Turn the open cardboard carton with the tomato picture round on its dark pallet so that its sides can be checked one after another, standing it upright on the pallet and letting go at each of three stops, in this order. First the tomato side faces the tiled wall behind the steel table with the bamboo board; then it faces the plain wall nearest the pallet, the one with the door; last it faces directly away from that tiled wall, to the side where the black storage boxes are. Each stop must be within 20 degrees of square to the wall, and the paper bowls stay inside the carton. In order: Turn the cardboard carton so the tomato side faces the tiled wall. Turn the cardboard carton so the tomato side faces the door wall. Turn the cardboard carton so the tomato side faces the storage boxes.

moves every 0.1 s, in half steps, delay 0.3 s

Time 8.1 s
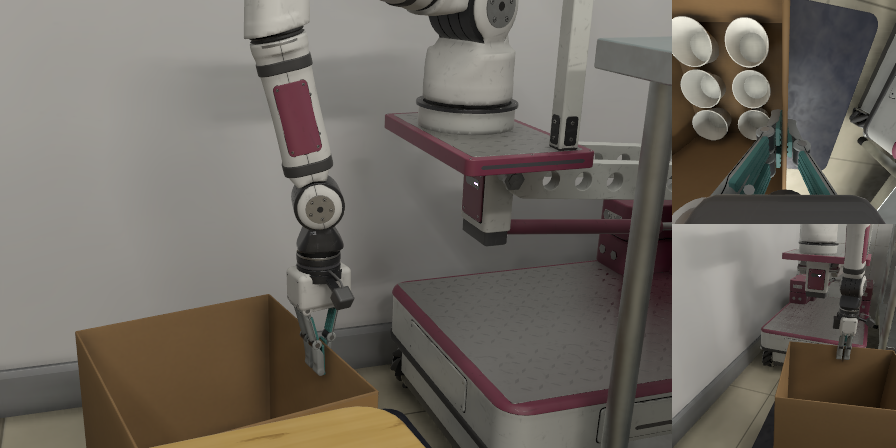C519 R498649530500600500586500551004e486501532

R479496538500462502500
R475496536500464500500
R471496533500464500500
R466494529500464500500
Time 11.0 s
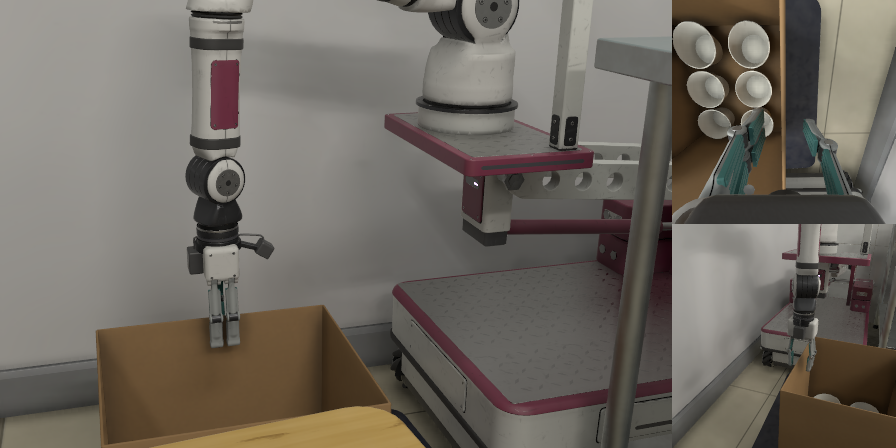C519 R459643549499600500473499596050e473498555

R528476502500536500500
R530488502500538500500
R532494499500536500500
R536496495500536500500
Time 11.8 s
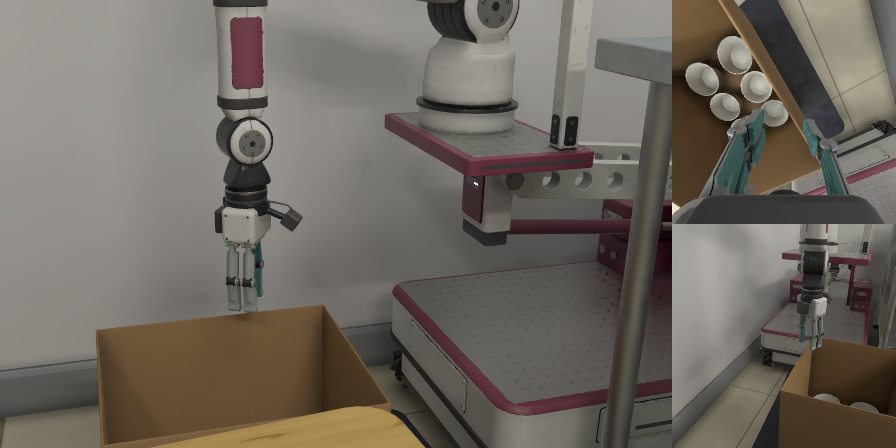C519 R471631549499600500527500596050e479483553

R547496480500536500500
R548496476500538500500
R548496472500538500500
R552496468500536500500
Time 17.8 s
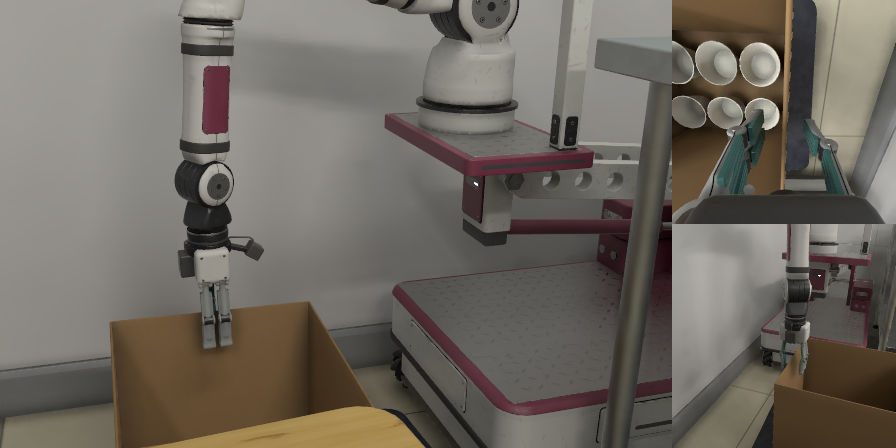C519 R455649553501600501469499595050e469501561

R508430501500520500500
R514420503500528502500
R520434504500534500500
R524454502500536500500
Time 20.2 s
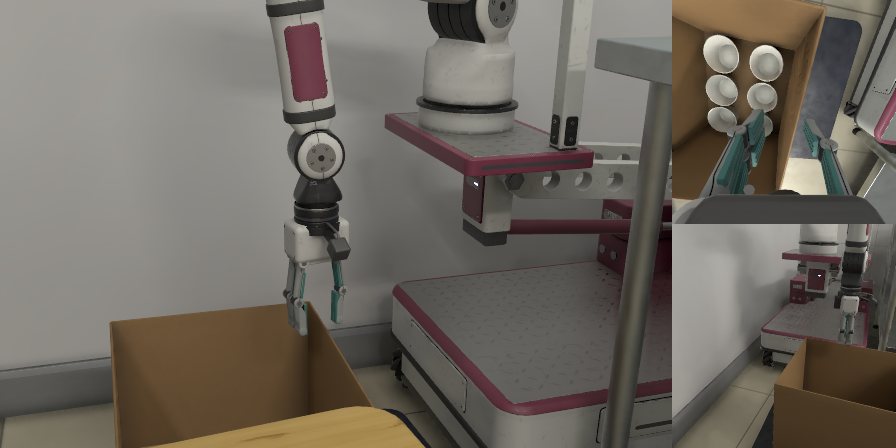C519 R499631528500600500591500542050e493482534

hold
hold
hold
R500534500
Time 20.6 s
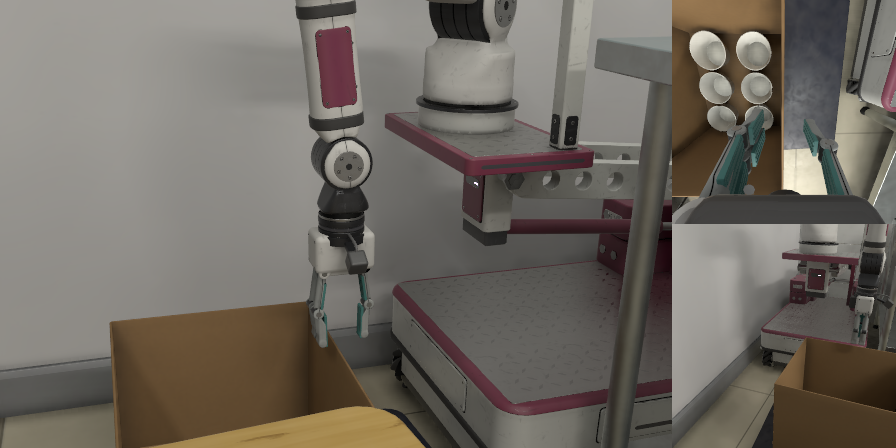C519 R506631520500600500596500528050e503482524

R500568500
R500574500
R500558500498500500460
R500534500498500500460
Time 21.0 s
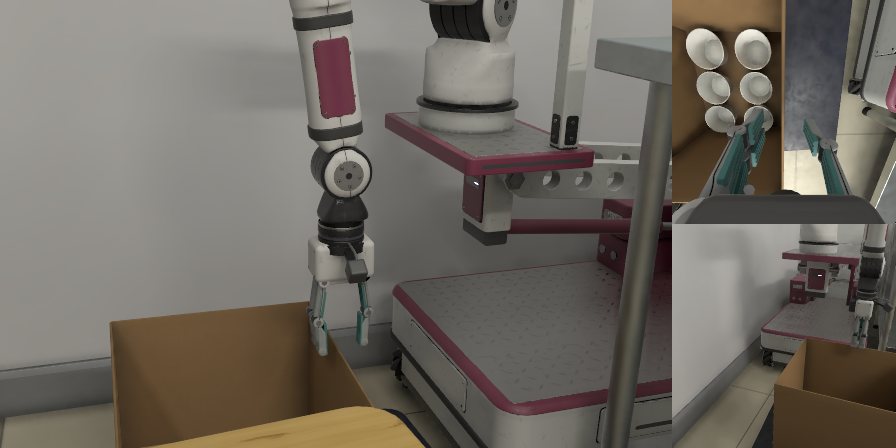C519 R506639520500600500596500529050e500491523

R500514500500500500460
R500502500500500500474
hold
R500496502
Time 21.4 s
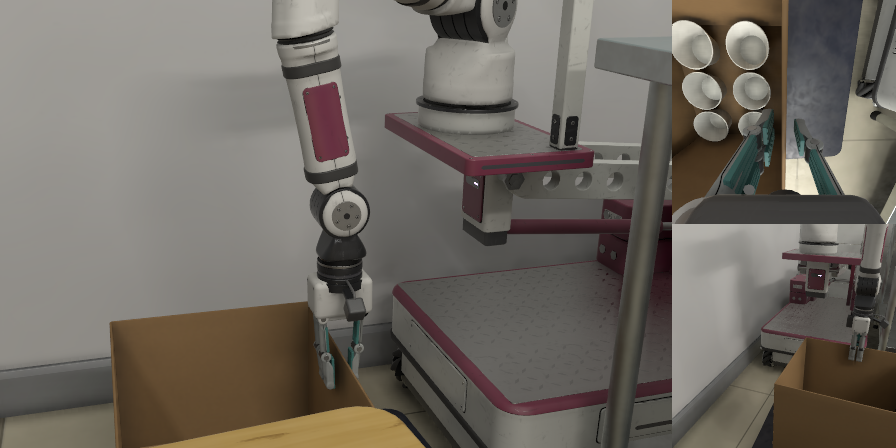C519 R506649519500600500596500529010e496500522

hold
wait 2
R499496510498494500500
R496496522498486500500
R493496535498476500500
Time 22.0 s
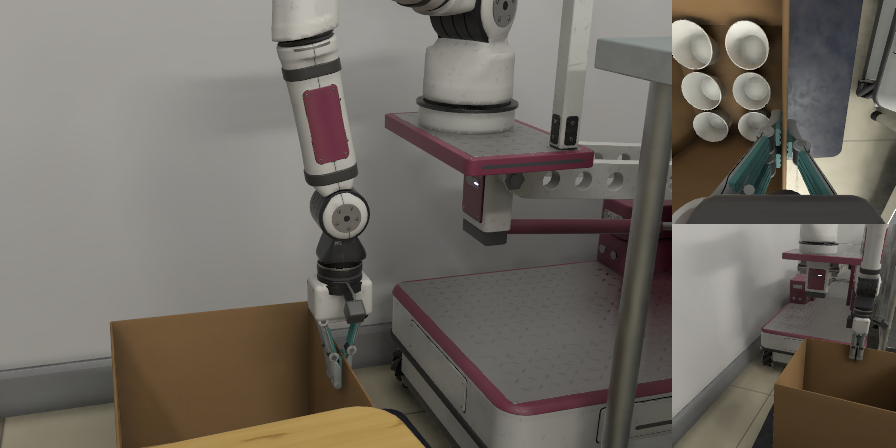C519 R506649519500600500596500529004e496501522

R487496541500470500500
R482496548500466500500
R478496550500464500500
R474496548498464500500
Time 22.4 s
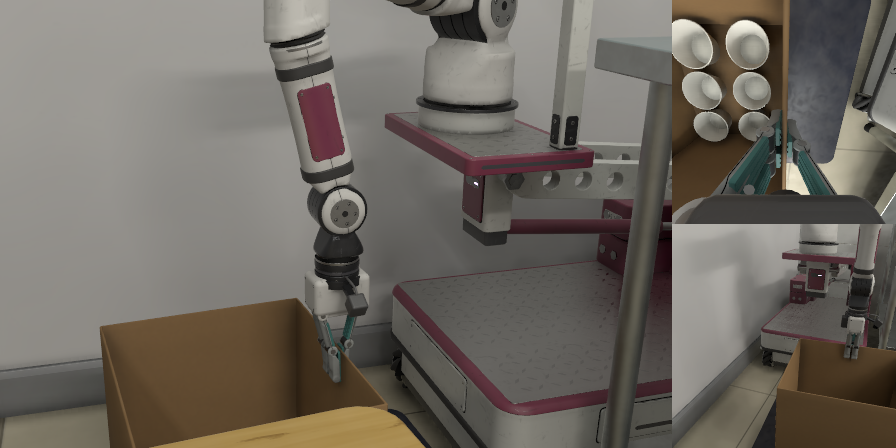C519 R504649525500600500591500541004e492501525

R474496544500464500500
R471496542500464500500
R467496539500464500500
R463498535498464502500
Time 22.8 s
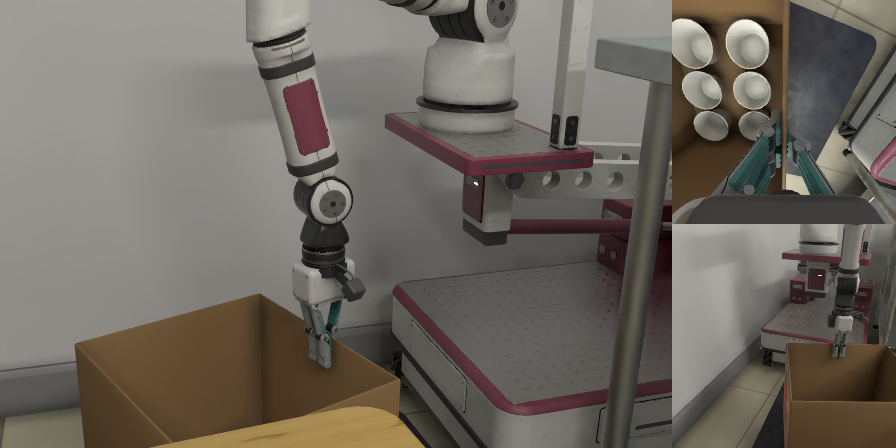C519 R499649536500600500577500564004e486501532

R460498531498462502500
R458498530500462500500
R456498524500464500500
R453498520500464502500
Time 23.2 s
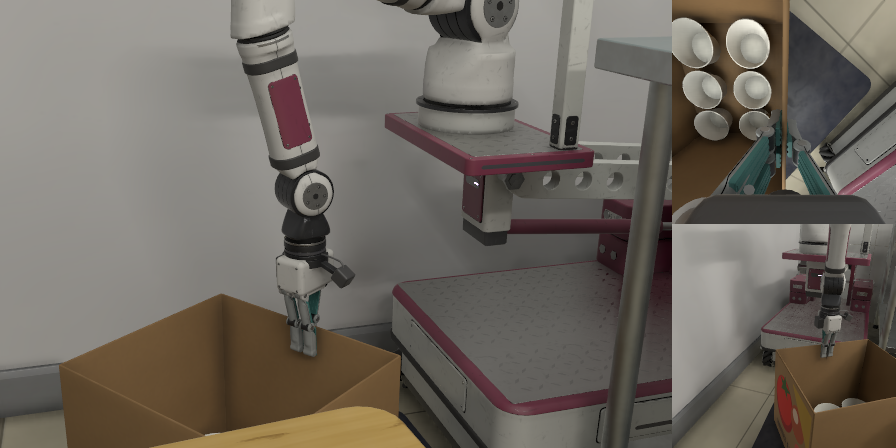C519 R492649544500600499556500583004e481501538

R453498516498462502500
R453498512498462502500
R449498510500462502500
R448498504500464502500
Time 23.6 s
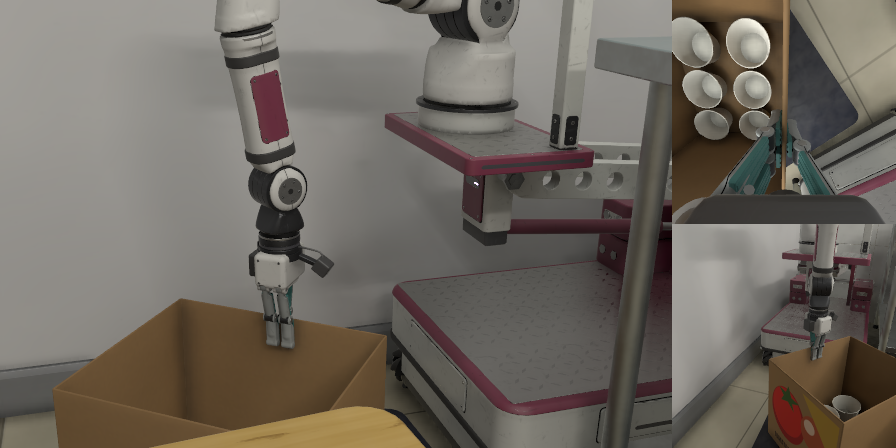C519 R482649549501600500531500595004e477500544

R450498502498464502500
R452498496498462502500
R451498494500462502500
R457498491500468502500
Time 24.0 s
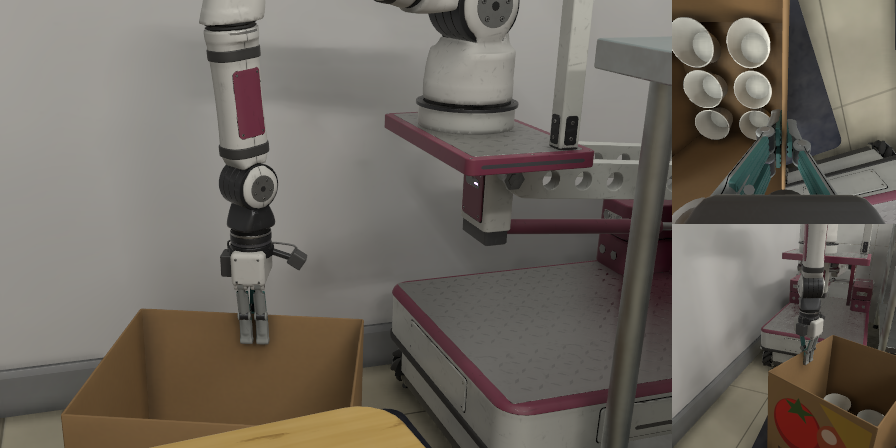C519 R471649551501600500503500600004e474500550

R465498493498474502500
R475498494498480502500
R484498495498486502540
R492498497498492502540
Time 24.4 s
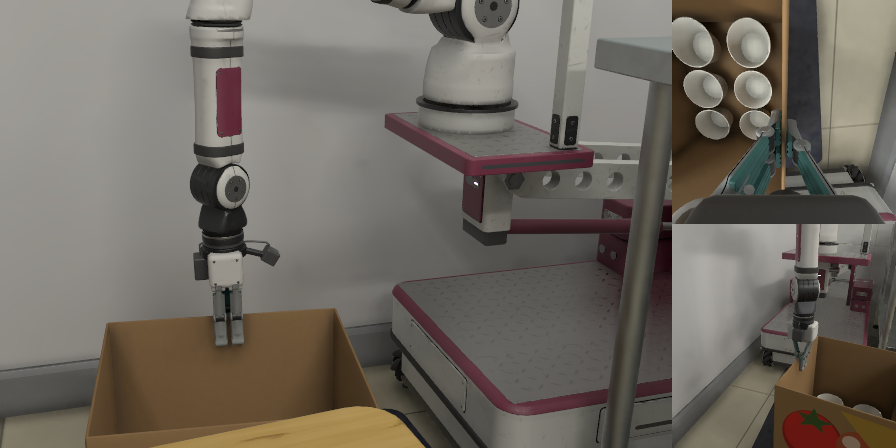C519 R461649549501600500478500597004e471501555

R498498498498496502540
R500496500500498502525
hold
hold
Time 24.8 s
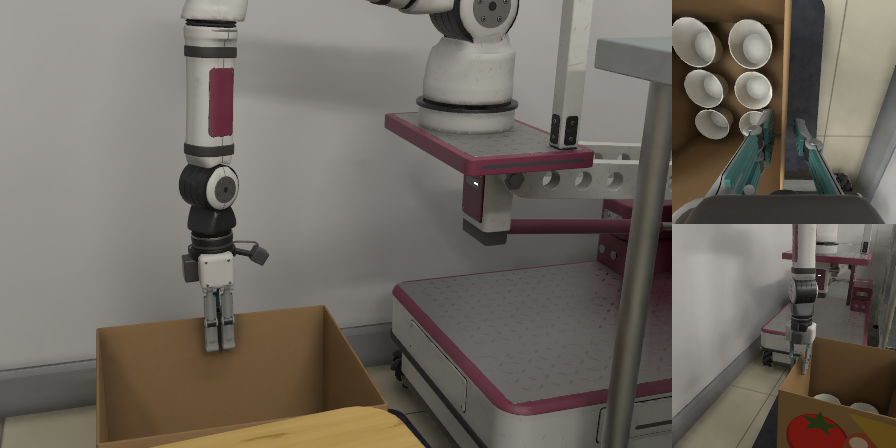C519 R457649549501600500469501595038e470502558

R502496500
hold
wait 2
R500464500
R502428500
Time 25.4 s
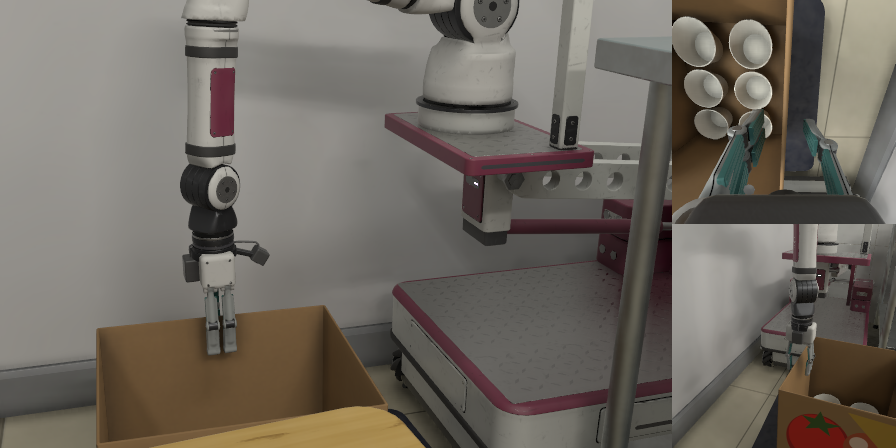C519 R457649549500600500469500595050e470501557

R504408504
R513404507500500500540
R529408514500500500540
R550418522500500498540
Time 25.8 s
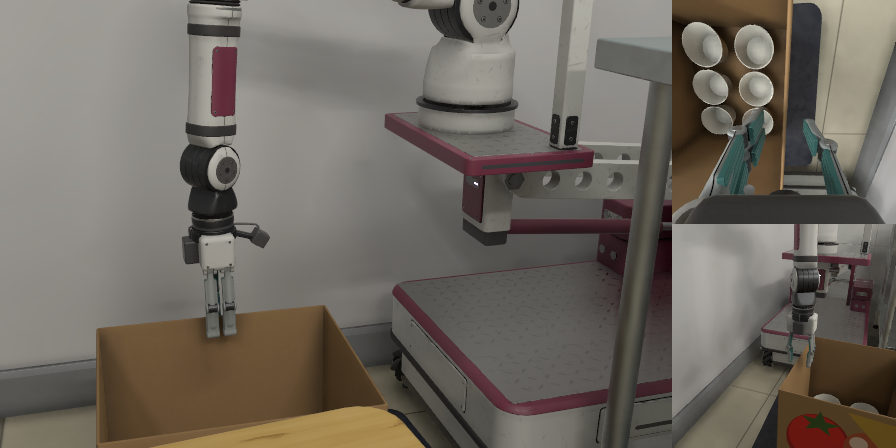C519 R458639548500600500469500595050e472494558

R565434531500500498540
R573450534500500500531
R567468531
R554480526
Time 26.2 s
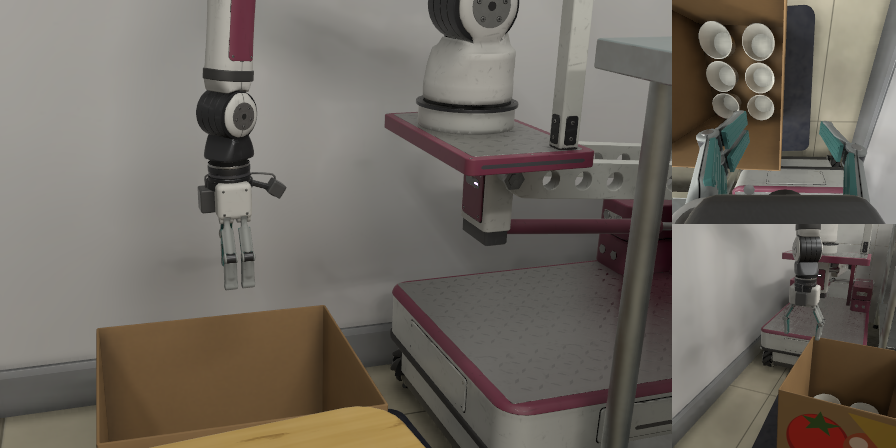C519 R468619553500600499469501595104e481472563

R531488515
hold
hold
R500498500
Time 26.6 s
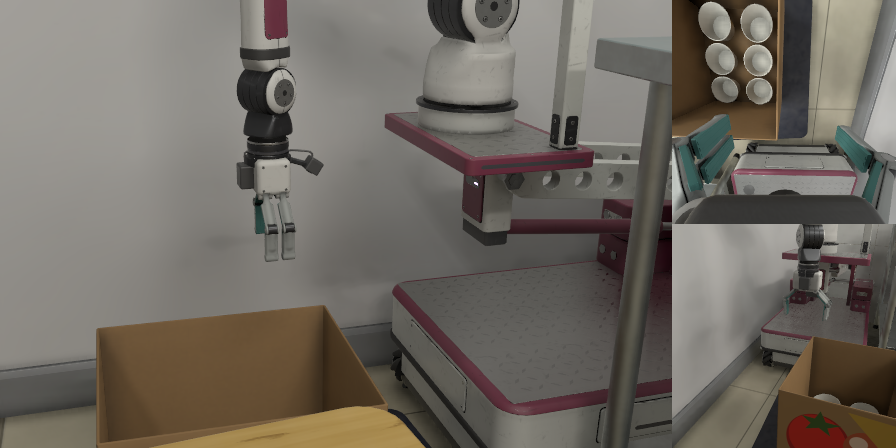C519 R479615558500600499469501595120e486466561

hold
hold
hold
hold
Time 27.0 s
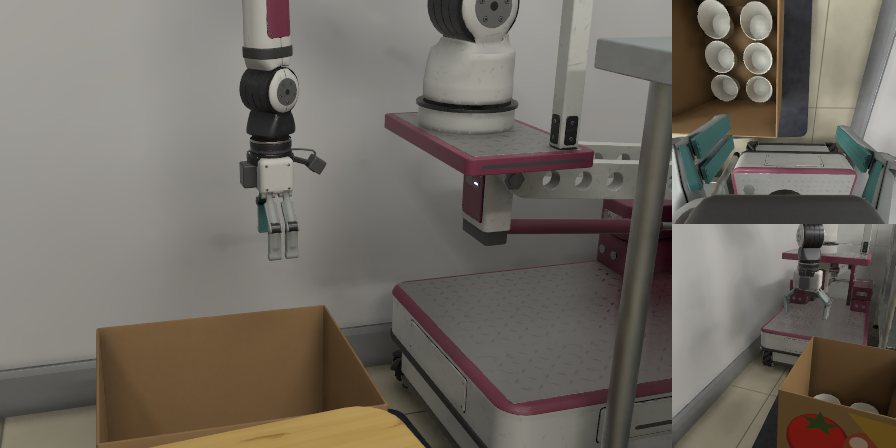C519 R479615558500600499469501595120e486466561

hold
hold
hold
hold
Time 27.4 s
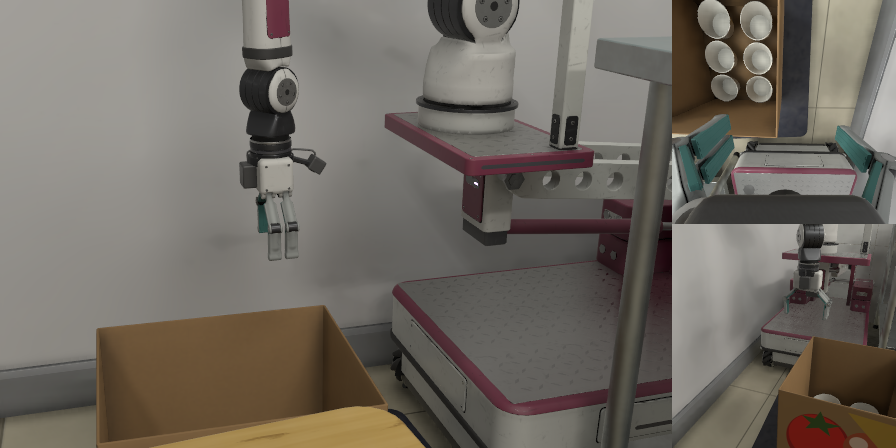C519 R479615558500600499469501595120e486466561

hold
hold
hold
hold
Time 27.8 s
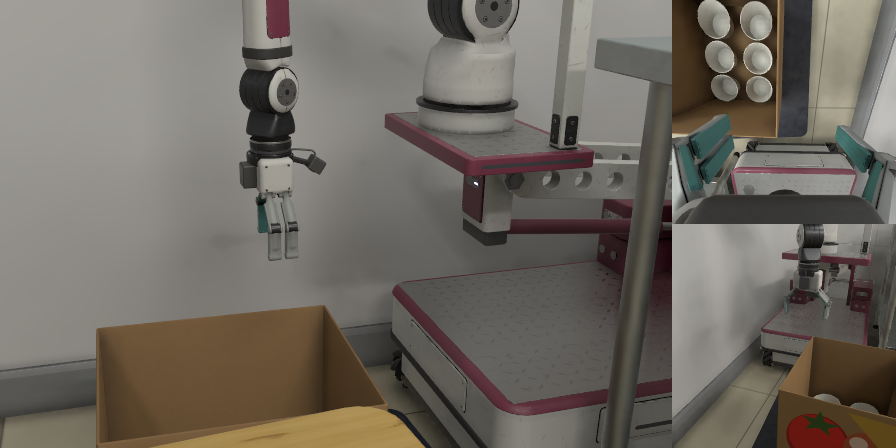C519 R479615558500600499469501595120e486466561

done
